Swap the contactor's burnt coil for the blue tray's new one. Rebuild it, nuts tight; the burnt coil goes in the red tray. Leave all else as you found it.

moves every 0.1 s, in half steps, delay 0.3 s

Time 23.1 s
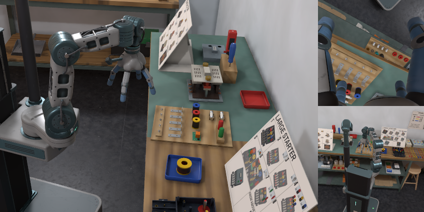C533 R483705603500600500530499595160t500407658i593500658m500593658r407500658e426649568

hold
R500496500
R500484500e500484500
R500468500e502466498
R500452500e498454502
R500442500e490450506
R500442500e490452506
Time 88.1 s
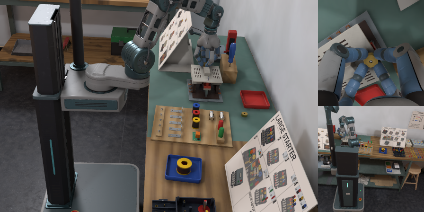C533 R570718688500600500595500532022t500479657i521500656m500520657r479500656e512629652

R500498500501388502500
R500498500502388499500
R500498500502388499500
R500498500500388500500
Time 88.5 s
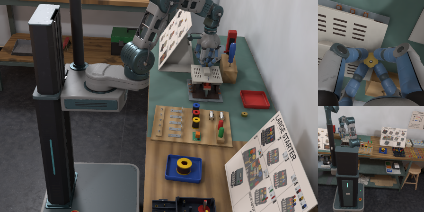C533 R570718688500600500543500590021t500480657i520500656m500520657r480500656e512630651

R502498499500388500500
R502498499503388501500
R502498499503388501500
R502498499500388500500
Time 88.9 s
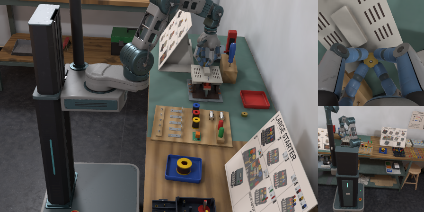C533 R570718688500600500464500593021t500480657i520500656m500520657r480500655e513631650

R500498500500388500500
R500498500502396499500
R502498499502412499500
R502498499500438500500
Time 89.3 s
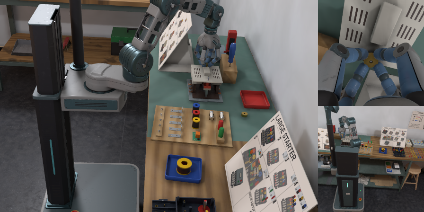C533 R570718688499600500407499538021t500480657i520500656m500520657r480500655e513631649

R502498499500470500500e503508493
hold
hold
hold
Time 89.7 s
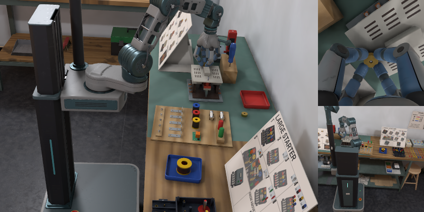C533 R570718688500600500403500475021t500480657i520500656m500520657r480500656e513632649

R502498499500506500500t500505498i493500497m500491496r507500497
R502498499500508500500t500499500i499500500m500499500r499500500
R500498500500510500500t500498500i502500500m500502500r498500500
R500500500500514500500t500498500i502500500m500502500r498500500
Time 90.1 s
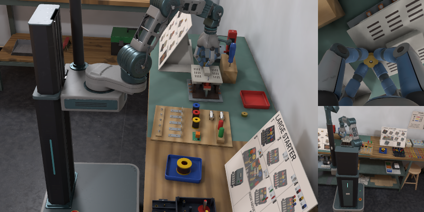C533 R570718688500600500404500472021t500480657i520500656m500520657r480500656e513633648

R500500500500530500500
R500500500500550500500t500499500
R500500500500576500500r501500500
R500500500498598501500r502500500
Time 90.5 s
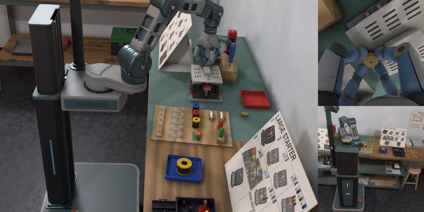C533 R570718688500600500402500478026t500478657i522500657m500523658r477500656e513633648

R500500500498610501500
R500500500500612500500
R499500498500612500500
R499500498498612501500
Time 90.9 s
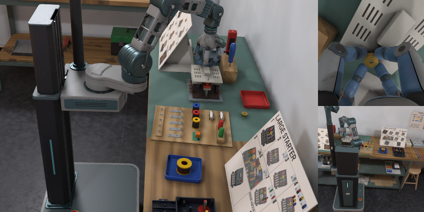C533 R570718688500600500404500530027t500477657i523500657m500523658r477500656e513632649

R500500500498612501500
R500500500497612499500m500500499
R500500500499612498500r501500499
R500500500500612500500
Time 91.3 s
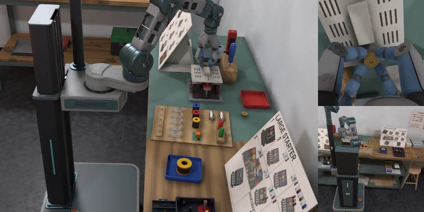C533 R570718688500600500456499590028t500477657i523500657m500523658r478500656e513631649

R500500500500612500500
R500500500498612501500
R500500500498612501500e499500503
R500498500500608500500
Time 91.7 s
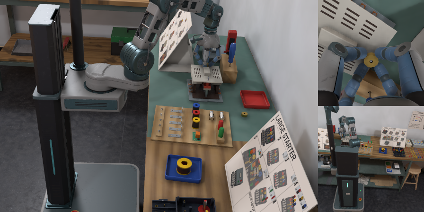C533 R570718688500600500535500594027t500477657i523500657m500523657r478500656e512630651

R499498498500596500500
R500500500500578500500r501500500
R500502500500546500500i499500499
R500500500
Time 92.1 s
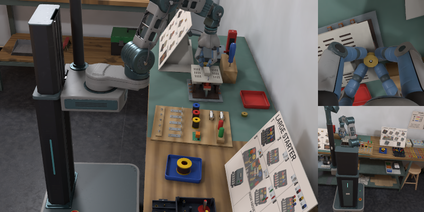C533 R570718688500600500592500539028t500477657i523500657m500523657r478500656e512629652

hold
hold
R500500500
Rt500504501i498500502m500497501r496500502
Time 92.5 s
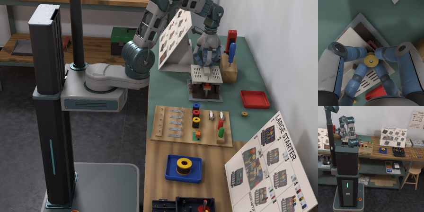C533 R570718688500600500600500503028t500477657i523500656m500523657r479500656e512629653

hold
Rt500505500i497500501m500496500
Rt500500499m500499500
Rt500506497i493500497m500493497r506500498
Rt500510495i487500493m500487493r513500494
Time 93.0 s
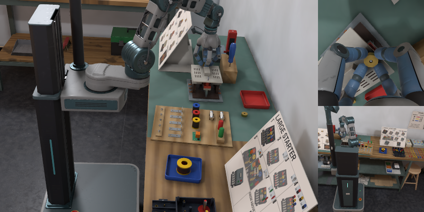C533 R570718688500600500600500503024t500479658i522500658m500522657r477500657e512629653

Rt500514493i482500490m500482490r517500491
Rt500511495i485500493m500485493r512500495
R502498499500484500500t500509497i489500495m500488495r508500497
R502498499500456500500
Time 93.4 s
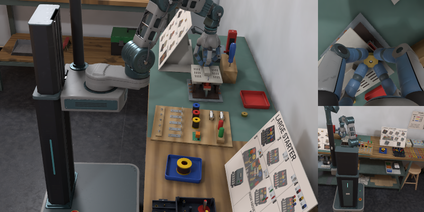C533 R570718688500600500600500503021t500480657i520500657m500520657r479500656e512629653

R500500500500426500500t500510496i488500494m500487494r509500496
R500500500500404500500t500511495i486500493m500486493r511500495
R502500499500392500500t500512494i484500492m500484492r513500494
R502500499502388499500i483500491m500483491r514500493
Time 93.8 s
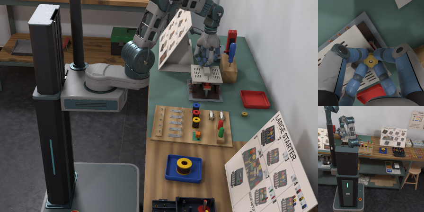C533 R570718688499600500597500524021t500480658i520500657m500520657r479500656e512629653

R502500499503388501500t500512494
R502500499500388500500
R500500500500388500500
R500498500500388500500
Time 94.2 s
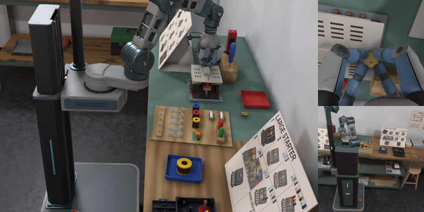C533 R570718688500600500552500585020t500481657i520500657m500520657r480500656e512630651

R502498499500388500500
R500500500502388499500
R500500500503388501500
R500498500501388502500
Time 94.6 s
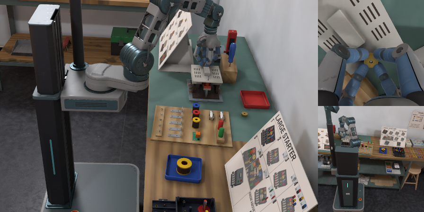C533 R570718688500600500474500596020t500481657i520500657m500520657r480500656e513630650

R500498500500388500500
R500500500502388499500
R500500500502396499500
R500500500500412500500
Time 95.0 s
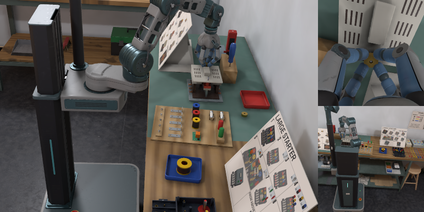C533 R570718688499600500412499547020t500481657i520500657m500520657r480500656e513631649

R500500500500438500500
R500500500501470502500
hold
R500500500500500500500t500508496i489500494m501488494r508500496
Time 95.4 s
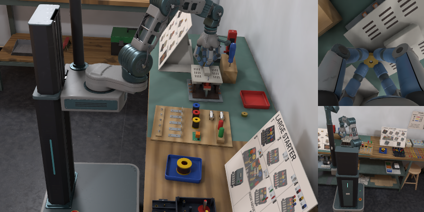C533 R570718688500600500402500480020t500481657i519500657m500520657r480500656e513632649

Rm501488494
Rm501488494
Rt500506497i491500496m501491495r506500497
R500498500500504500500t500502499i497500499m500497499r502500499
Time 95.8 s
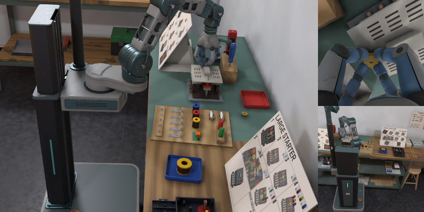C533 R570718688500600500404500472021t500480657i520500657m500520657r480500656e513632649

R500498500500508500500t500499500i501500500m500501500r499500500
R500500500500508500500t500497500i503500500m500503500r497500500
R500500500500510500500t500497500i503500500m500503500r497500500
R500500500500528500500e502504496
R500500500500550500500t500498500i502500500r500500501
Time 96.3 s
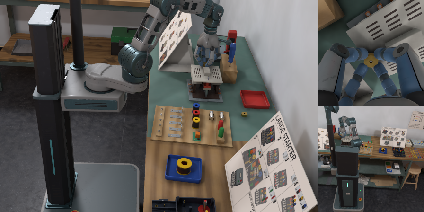C533 R570718688500600500403500476024t500479657i521500657m500522657r478500656e513632649

R499500498500578500500t500498500m500501500r500500501
R500500500498600501500i502500500m500501500
R500500500498610501500r499500500
R500500500500612500500
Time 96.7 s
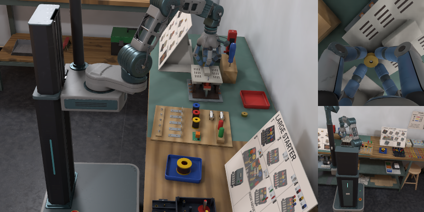C533 R570718688500600500400500502029t500476657i523500657m500524657r476500657e513632648

R500500500499612498500r499500500
R500500500497612499500
R500500500498610501500
R500500500500612500500
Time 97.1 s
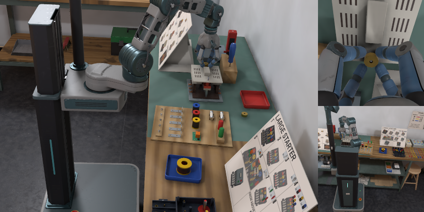C533 R570718688500600500431499573031t500475657i525500657m500525657r475500657e513631649

R500500500500612500500
R499500498500612500500
R501500497498612501500t500498501e500500500
R500500500498612501500
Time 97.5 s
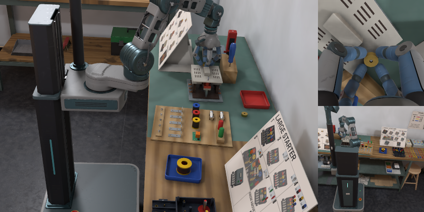C533 R570718688500600500506500600030t500476657i525500657m500525657r475500657e513630650

R500500500500612500500t500499500
R501500502499608498500t500500499
R500500500500596500500t500501499
R500498500500578500500t500501500
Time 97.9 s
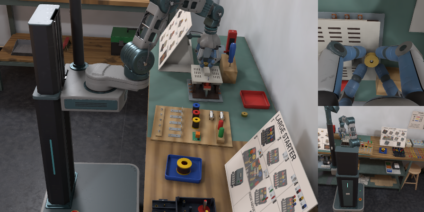C533 R570718688500600500577500564032t500474658i525500657m500525657r475500657e512630651

R499500498500546500500
Rr499500501
Rr498500501
hold
